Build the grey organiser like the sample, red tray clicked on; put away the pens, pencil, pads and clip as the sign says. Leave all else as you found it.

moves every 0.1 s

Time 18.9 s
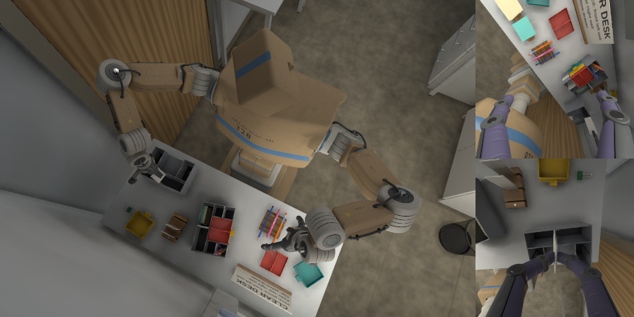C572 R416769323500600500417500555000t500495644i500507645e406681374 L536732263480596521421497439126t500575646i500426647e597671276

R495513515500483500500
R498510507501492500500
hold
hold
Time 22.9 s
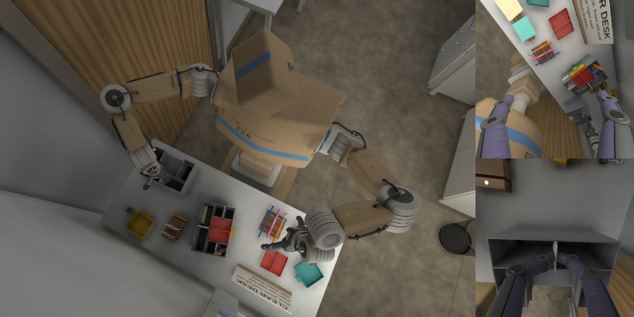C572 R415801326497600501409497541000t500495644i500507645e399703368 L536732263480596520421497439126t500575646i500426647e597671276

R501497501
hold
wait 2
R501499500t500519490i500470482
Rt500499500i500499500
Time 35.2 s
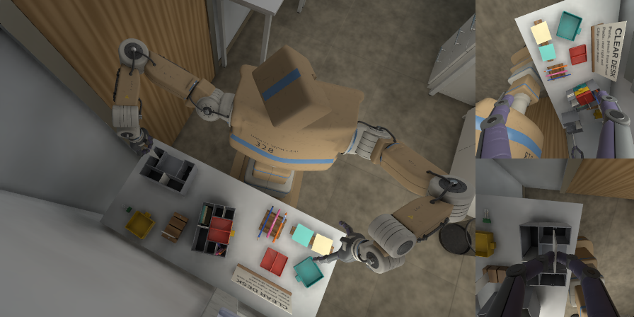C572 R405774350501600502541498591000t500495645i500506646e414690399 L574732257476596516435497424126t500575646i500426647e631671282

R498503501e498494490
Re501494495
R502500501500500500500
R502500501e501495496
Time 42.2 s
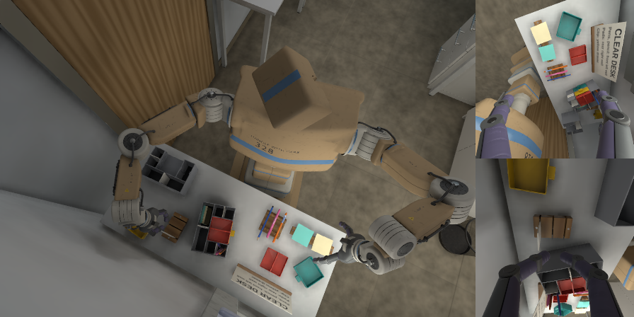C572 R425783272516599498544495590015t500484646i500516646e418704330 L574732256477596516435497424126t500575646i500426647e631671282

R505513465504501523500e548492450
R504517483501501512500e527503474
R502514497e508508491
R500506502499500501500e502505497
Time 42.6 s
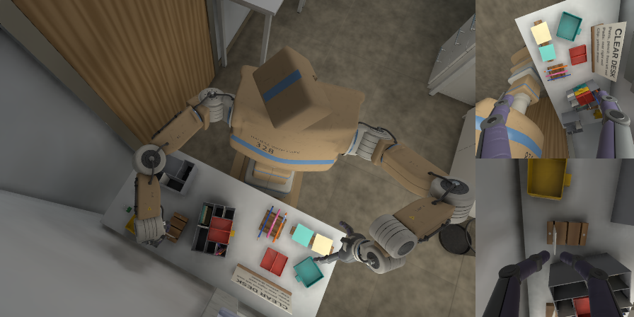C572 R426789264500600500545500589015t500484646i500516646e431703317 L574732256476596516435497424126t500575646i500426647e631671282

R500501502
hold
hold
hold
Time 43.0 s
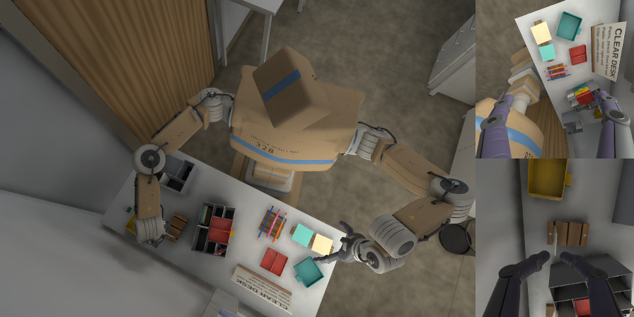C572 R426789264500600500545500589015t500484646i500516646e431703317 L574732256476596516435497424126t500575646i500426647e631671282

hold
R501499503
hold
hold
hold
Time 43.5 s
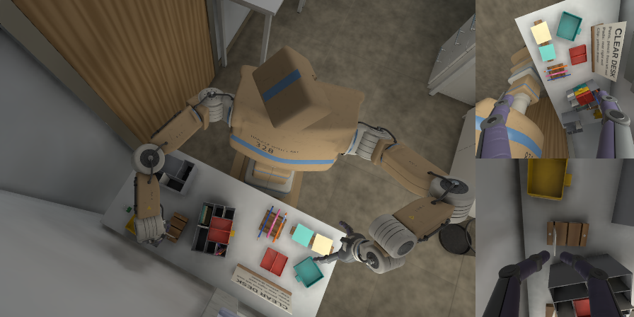C572 R426789265500600500545500589015t500484646i500516646e430703317 L574732256476596516435497424126t500575646i500426647e631671282

R499504503499500501500
R497510504497500502500
R498514504497500502500
R499516503
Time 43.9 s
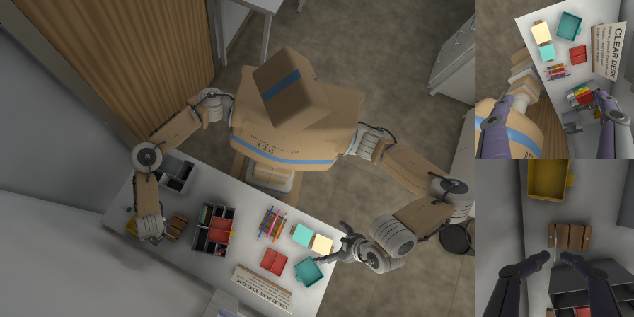C572 R425794265498600497545504589015t500484646i500516646e428705319 L574732256476596516435497424126t500575646i500426647e631671282

R501516502
R501513501
R501507501
hold
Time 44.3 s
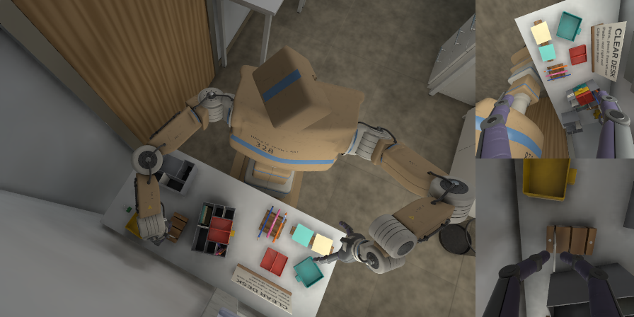C572 R425799265498600497545504589015t500484646i500516646e428708318 L574732256476596516435497424126t500575646i500426647e631671282

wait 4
R501498501
hold
hold
Rt500505500i500495500
hold
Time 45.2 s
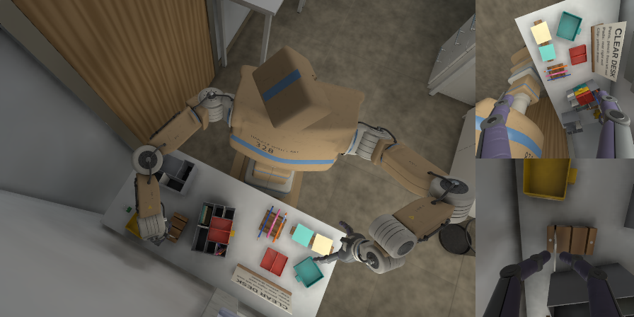C572 R425799265498600496545504589010t500487646i500514647e428708318 L574732256476596516435497424126t500575646i500426647e631671282

Rt500505500i500495500
Rt500505500i500495500
Rt500505500i500495500
Rt500505500i500495500
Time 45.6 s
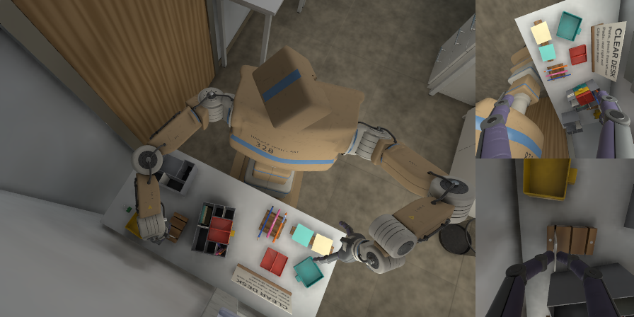C572 R425799265498600496545504589000t500492647i500509647e428708318 L574732256476596516435497424126t500575646i500426647e631671282

Rt500507496i500489495
Rt500521487i500468480
Rt500533475i500454460
Rt500535472i500452455
Rt500535473i500452455
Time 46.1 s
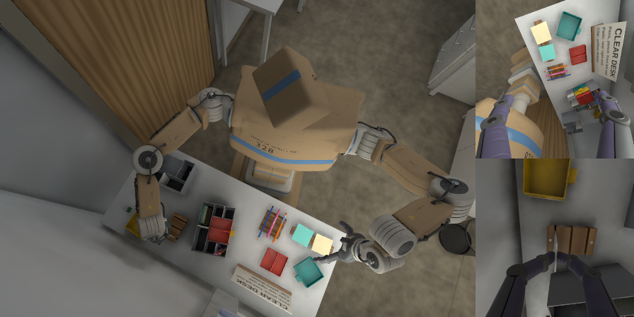C572 R425799265498600497545504589000t500495644i500507646e428708318 L574732256476596516435497424126t500575646i500426647e631671282

hold
Rt500534474
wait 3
Re501506498
hold
R501493502
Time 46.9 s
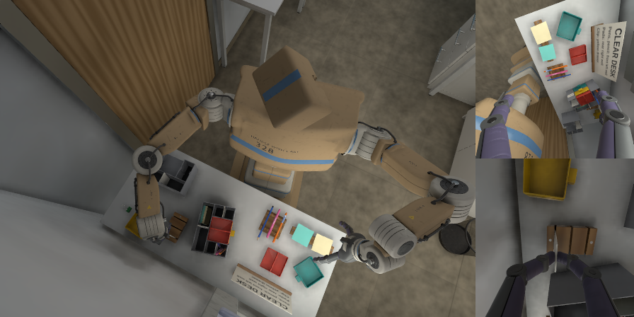C572 R425799265498600497545504589000t500495645i500507646e427710319 L574732256476596516435497424126t500575646i500426647e631671282

R501482501
R500471507499501497500
R498464520497502489500e476489528
R496465534494503482500
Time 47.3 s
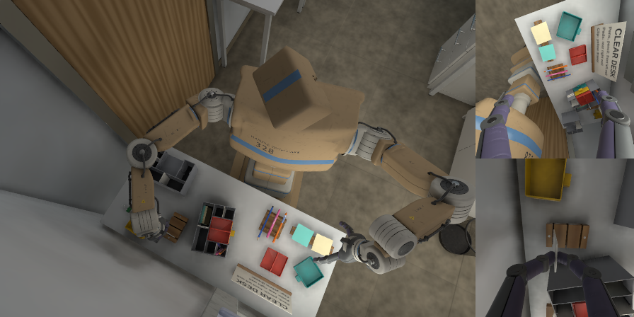C572 R425789268504600494546503589000t500495645i500507646e422705325 L574732256476596516435497424126t500575646i500426647e631671282

R493469548492504477500
R491474556491505477500
R490477558490506481500
R491479559491507487500
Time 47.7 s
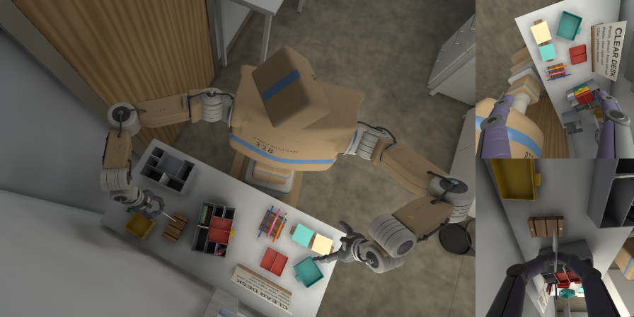C572 R421778289532592480553500585000t500495645i500507646e406708357 L573732257476596516435497424126t500575646i500426647e631671282

R491480560492508493500
R492484550494507497500
R495491531497505500500
R499496514500502501500
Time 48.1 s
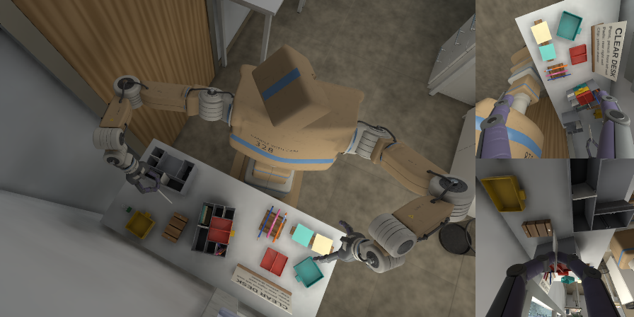C572 R417771309534588467561505579000t500495645i500507646e405714383 L574732257476596516435497424126t500575646i500426647e631671282

R500498508501501501500
R500497509500501501500
R499496511500501502500
R499495511500501502500e502500507
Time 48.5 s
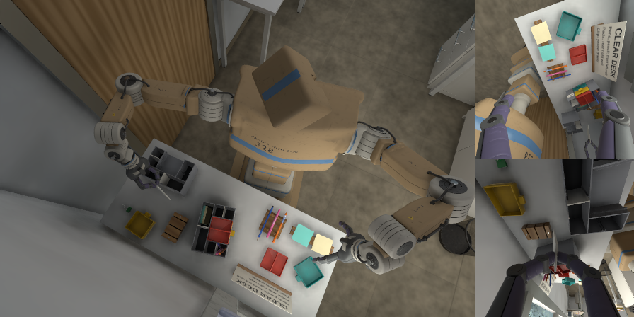C572 R416771312532589467563506578000t500495645i500507646e405716387 L573732256477596516435497424126t500575646i500426647e631671282

R499496510500501502500e502497508
R499496509500501502500e502497509
R499496508500501502500e503497509
R500497509500501502500e504495509
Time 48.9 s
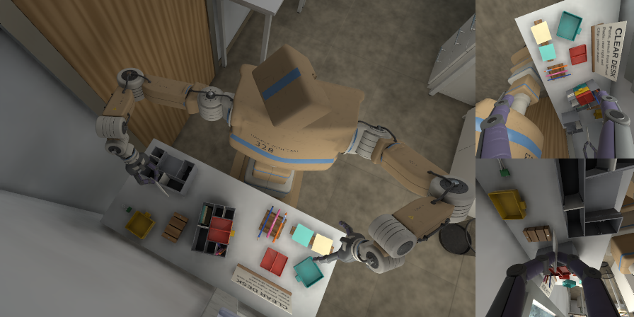C572 R415770316529590466564509577000t500495645i500507646e406714391 L573732257477596516435497424126t500575646i500426647e631671282

R500497510500501502500e503495509
R499496510500501502500e502496509
R497494515500502504500e505495512
R493492533503502511500e511485526
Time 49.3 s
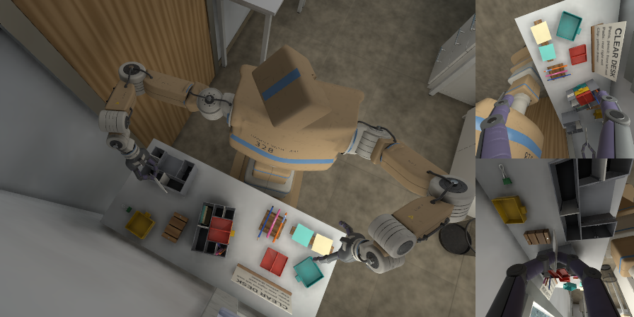C572 R414769320524591466565511575000t500495645i500507646e408712396 L573732256477596516435497424126t500575646i500426647e631671282

R488490549506502519500e518476536
R485490557511500523500e521466532
R483493557514498521500e524458524
R480498554515498514500t500533475i500451454e526453517
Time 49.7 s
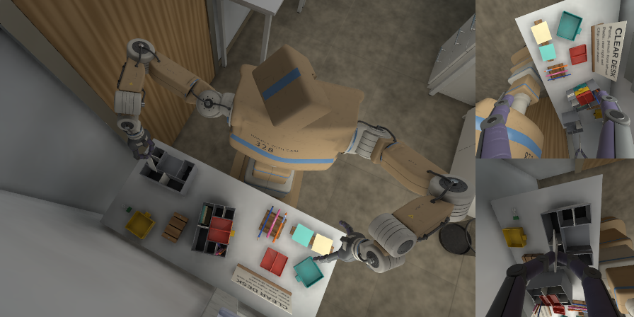C572 R407766343496598478561519577000t500495645i500507646e417698410 L574732257476596516435497424126t500575646i500426647e631671282

R479502552514498506500e527453510
R478505548512499499500e521458499
R480506540509500494500e511470490
R484506529507500494500e501485488
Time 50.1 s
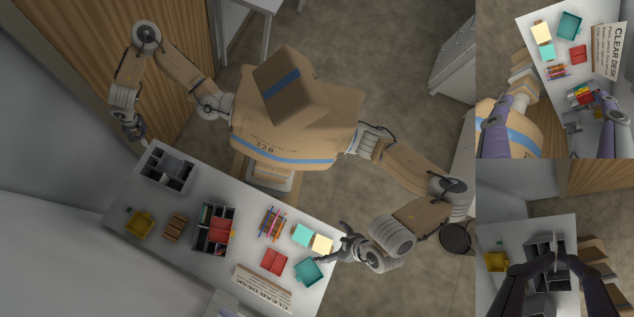C572 R397768363496600496559506581000t500495645i500507646e426681411 L573732257476596516435497424126t500575646i500426647e631671282

R490504518505500496500
R496501509503500498500
hold
hold
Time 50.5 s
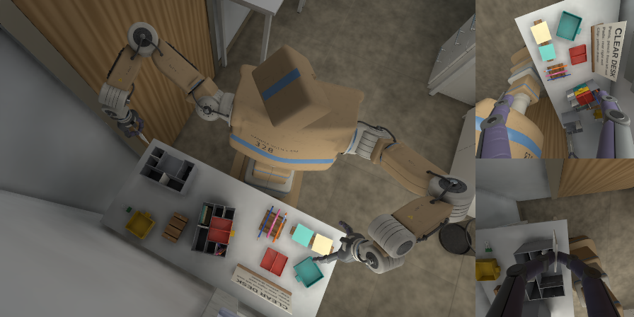C572 R394770368500600500559500581000t500495645i500507646e425680408 L573732257476596516435497424126t500575646i500426647e631671282

hold
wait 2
R501499500
hold
R502499500
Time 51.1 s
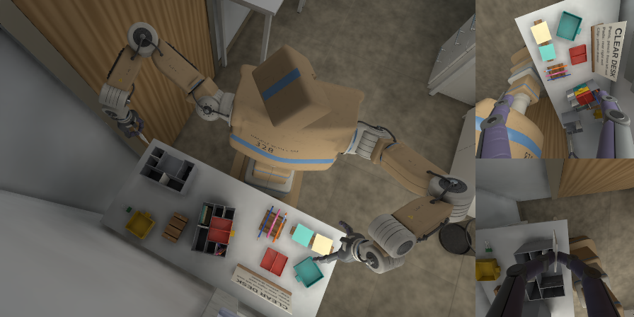C572 R394770367500600500559500581000t500495645i500507646e425680408 L573732257476596516435497424126t500575646i500426647e631671282

hold
hold
hold
B498505503
B493516510
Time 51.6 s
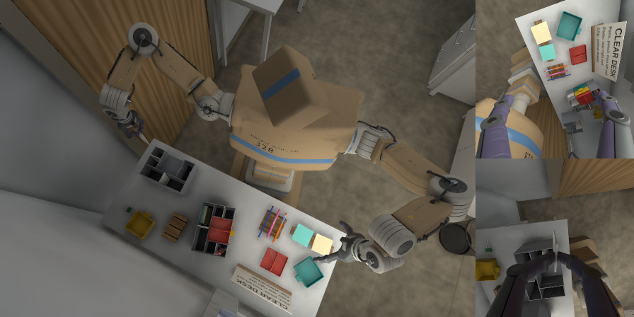C572 R394770367500600500559500581000t500495645i500507646e425680408 L574732257477596516436497424126t500575646i500426647e632671282

B486529518
B482538523
B480543526
B482539524
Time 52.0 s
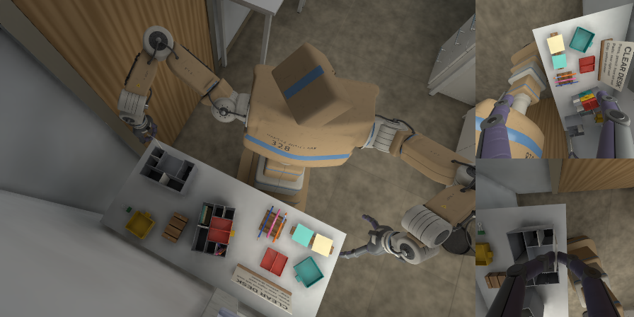C572 R412769361499600500553500585000t500495645i500507646e439680404 L598732262475596514441496420126t500575646i500426647e654671291

B486531519
B492519511
B498511507
B504516512
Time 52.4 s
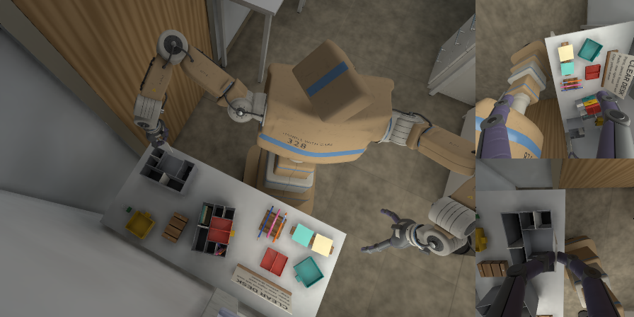C572 R421769357499600501550500586000t500495645i500507646e447680400 L611732265475596513444496418126t500575646i500426647e665671296

B509530523
B511540530
B511542531
B509534524
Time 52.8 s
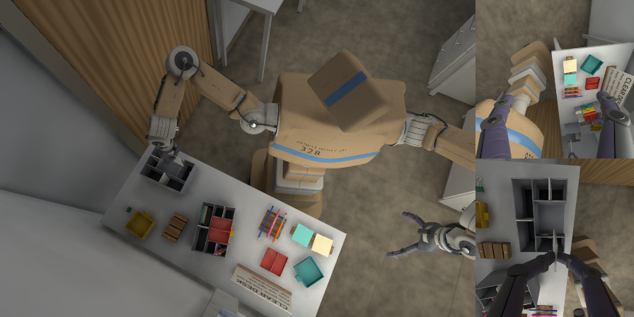C572 R438769338499600501543500590000t500495645i500507646e459680385 L634733262474596512450497413126t500575646i500426647e685671298

B505518513
hold
R492503504499500499500
R498500501
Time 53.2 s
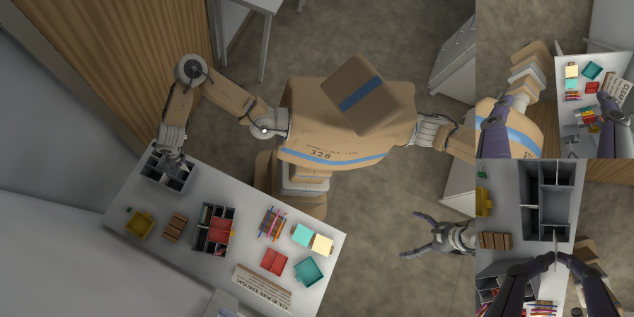C572 R440770334500600500541500591000t500495645i500507646e463680380 L638732263474596511452497412126t500575646i500426647e690671299

hold
hold
hold
Rt500533476i500451453
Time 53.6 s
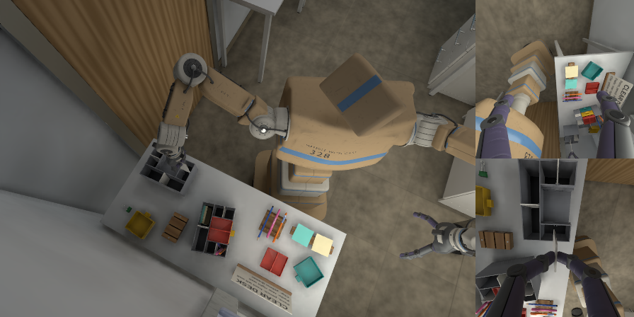C572 R442770333500600500541500591000t500495645i500507646e463680380 L640732262473596511452497412126t500575646i500426647e690671299

hold
hold
R502505501
R503510502
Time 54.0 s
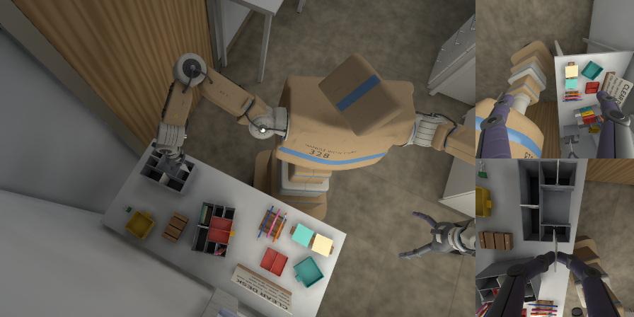C572 R441771334500600500541500591000t500495645i500507646e462681380 L639732262474596511452497412126t500575646i500426647e690671299

R502508502
hold
hold
hold
hold
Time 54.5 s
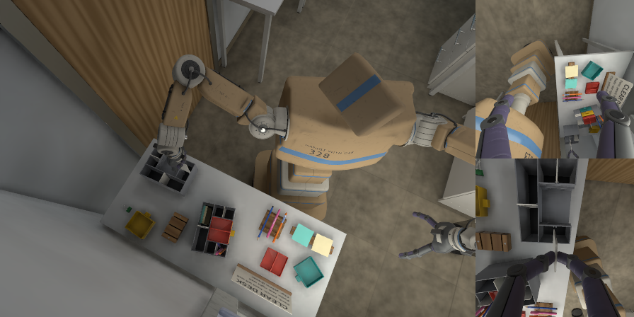C572 R441773334500600500541500591000t500495645i500507646e462682380 L639732262474596511452497412126t500575646i500426647e690671299

hold
R497502500503500499500
R495505500505500498500
R497504501
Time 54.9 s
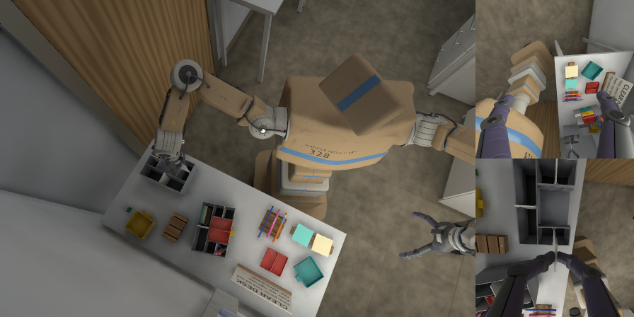C572 R440775334501600504541496591000t500495645i500507646e460683377 L639732262474596511452497412126t500575646i500426647e690671299

R499501501
R501500502
R502501502
R501502501
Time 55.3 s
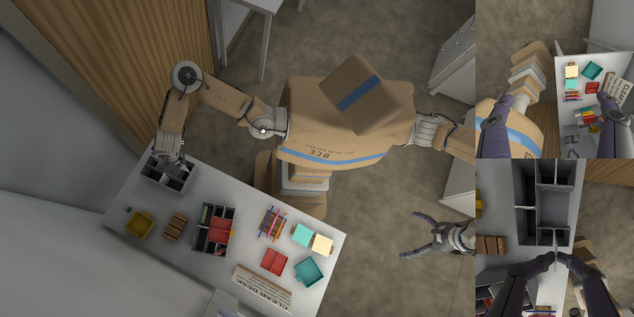C572 R440776334502600504541495591000t500495645i500507646e460683376 L639732262474596511452497412126t500575646i500426647e690671299

R501503501
R501504501
R501503501
R501501501
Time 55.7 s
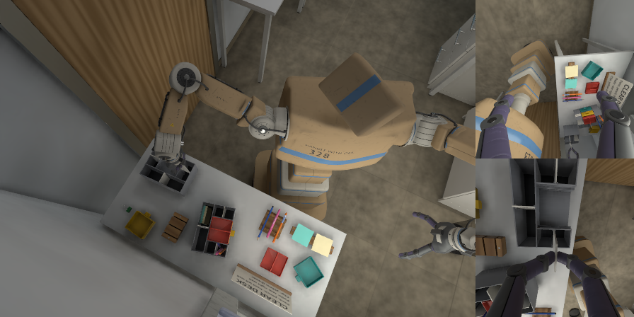C572 R440778334502600505541495591000t500495645i500507646e459684376 L639732262474596511452497412126t500575646i500426647e690671299

hold
hold
hold
R501508501
R501519501
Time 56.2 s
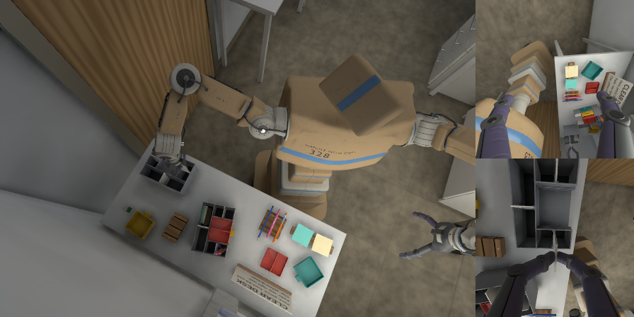C572 R440779334502600504541495591000t500495645i500507646e458685376 L639732262474596511452497412126t500575646i500426647e690671299

R501529501
R501533501
R501531502
R501528502
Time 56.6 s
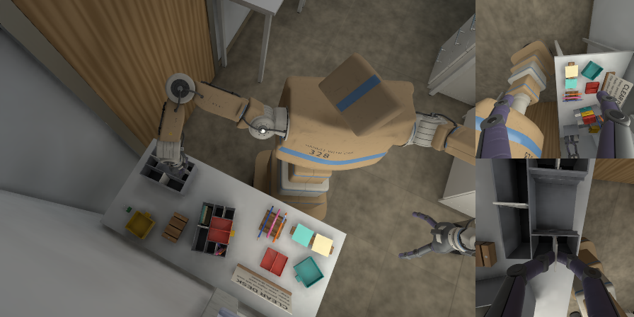C572 R440795334502600505541495591000t500495645i500507646e455691373 L639732262474596511452497412126t500575646i500426647e690671299

R501520501i500451452
R501514501
R501506501
hold
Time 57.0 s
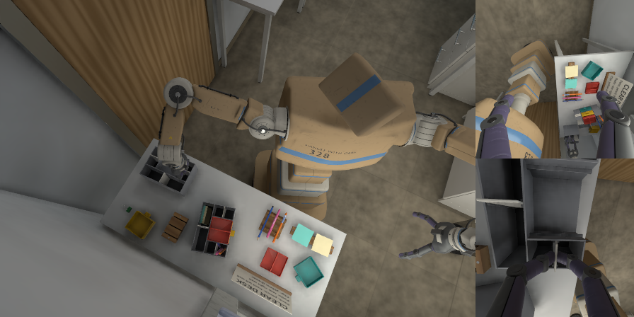C572 R440800334502600505541495591000t500495645i500507645e453695371 L639732262474596511452497412126t500575646i500426647e690671299

hold
Rt500526484i500459467
Rt500509496i500483492
Rt500499500i500501500
Rt500497500i500503500
Rt500496500i500504500
Rt500492500i500506500
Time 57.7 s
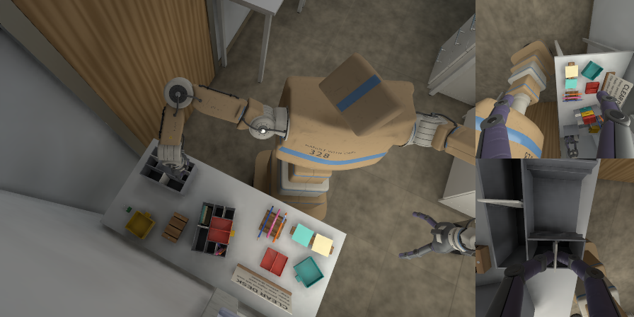C572 R440800334502600504541495591002t500492645i500510646e453695371 L639732262474596511452497412126t500575646i500426647e690671299

hold
hold
hold
hold
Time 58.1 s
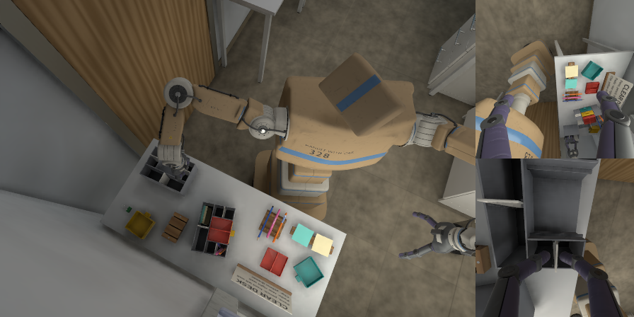C572 R440800334502600504541495591014t500484645i500515646e453695371 L639732262474596511452497412126t500575646i500426647e690671299

R502486501t500497500i500503500
R505474498499500501500
R517472486495500504500
R531477473490500506500
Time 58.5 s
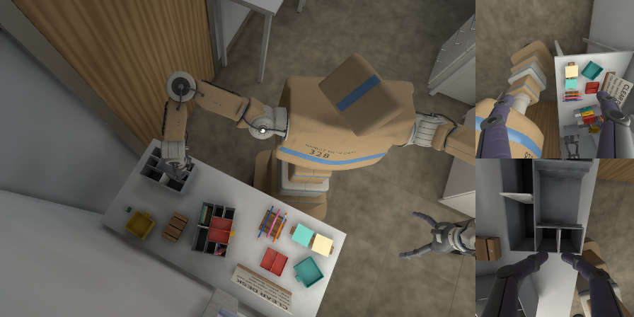C572 R444791329498600499541502591020t500482645i500518646e455691373 L639732262474596511452497412126t500575646i500426647e690671299

R541484464489500505500
R544490461490499501500
R544494458491496494500
R543496458492492488500
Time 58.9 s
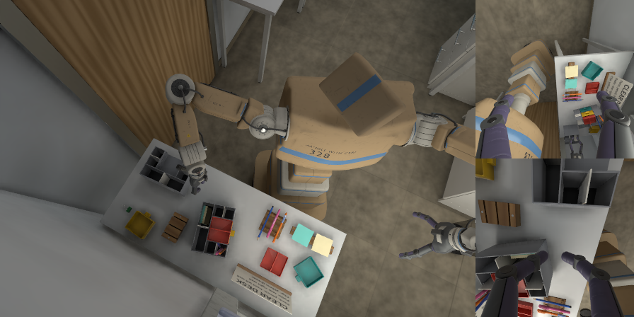C572 R463788312500599485538514592020t500482645i500518646e453694371 L639732262474596511452497412126t500575646i500426647e690671299

R544497458492488483500
R543498458493484481500
R543499457494481481500
R543500457495479483500
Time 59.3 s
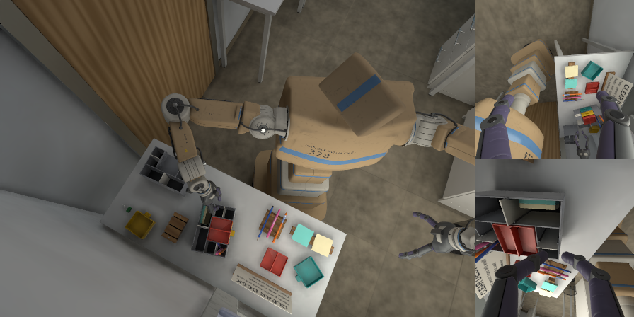C572 R481788293530593481518514597020t500482645i500518646e449706360 L639732262474596511452497412126t500575646i500426647e690671299

R544501456495477486500
R545502457496476490500e508556438
R546503457497475494500e518538430
R546503456496474498500e525517427
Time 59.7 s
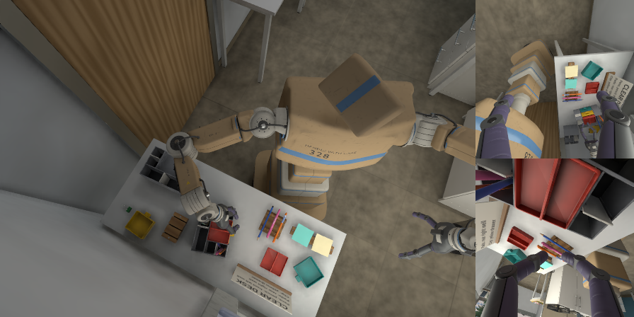C572 R501789274549587491484519597020t500482645i500518646e452728335 L639732262474596511452497412126t500575646i500426647e690671299

R547505457496473502500e532500428
R546506457495473506500e540489429
R546507457494473510500e549479433
R547510458493473514500e560473437
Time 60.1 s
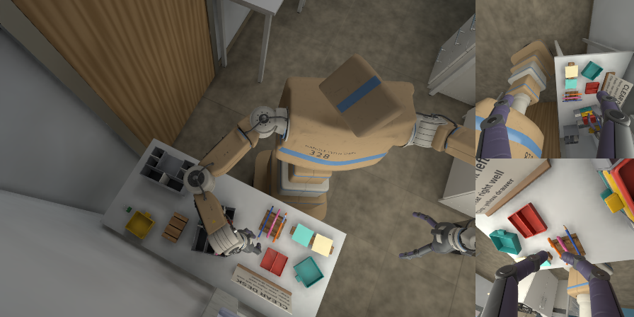C572 R520793256541591504445521581020t500482645i500518646e468725305 L639732262474596511452497412126t500575646i500426647e690671299

R546513459492473519500e573469441
R543516463491474521500e583471452 Le498500498
R537519468491476523500e588484466
R531522474492480521500e585499477
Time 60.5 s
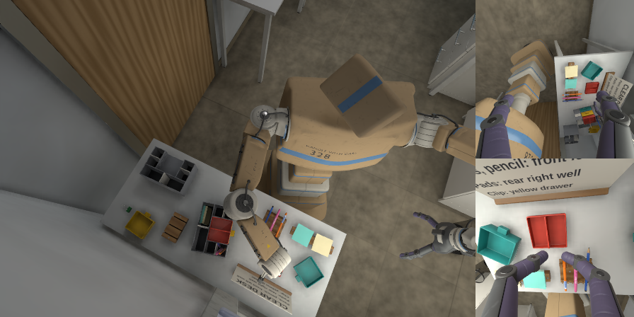C572 R536801240509600504415506553020t500482645i500518646e501713285 L640732262474596511452497412126t500575646i500426647e690671299

R520526485495487515500
R509521495497494506500
R502514501
R499505502499500500500
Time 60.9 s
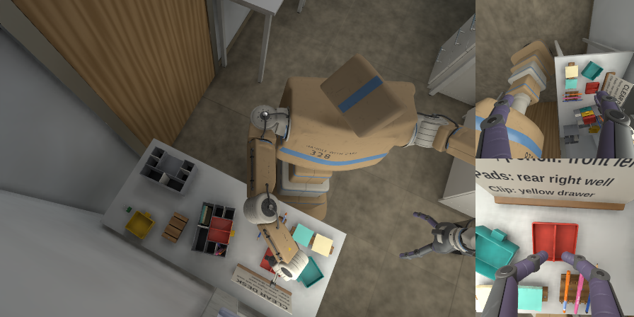C572 R539808237500600501411500545020t500482645i500518646e518717282 L640732262474596511452497412126t500575646i500426647e691671299

hold
hold
R500499503
hold
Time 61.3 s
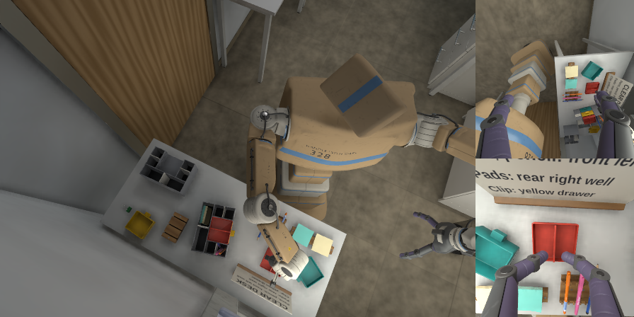C572 R540809237499600500411499545020t500482645i500518646e518718282 L640732262474596511452497412126t500575646i500426647e691671299

R499505503
R500517502
R501528502
R501534502
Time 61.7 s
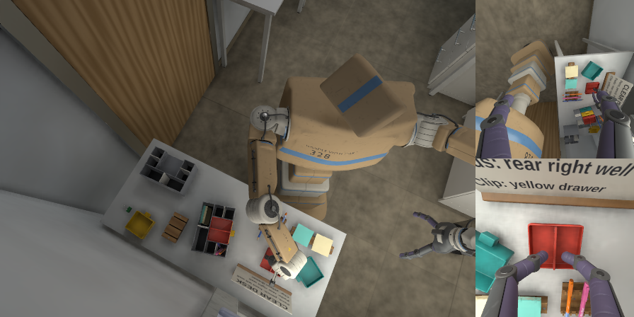C572 R540816237500600501411499545020t500482645i500518646e520722282 L640732262474596511452497412126t500575646i500426647e691671299

R500528502
R500514502
hold
Ri500498500
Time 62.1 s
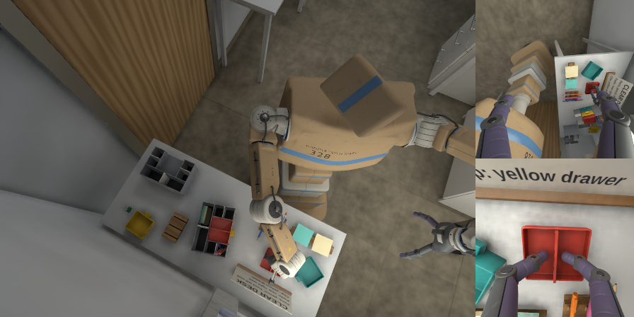C572 R540823237500600501411499545020t500482645i500518646e523728283 L640732262474596511452497412126t500575646i500426647e691671299

Rt500505498i500491497
Rt500510497i500483494
Rt500499501i500502501
R498498504i500508503
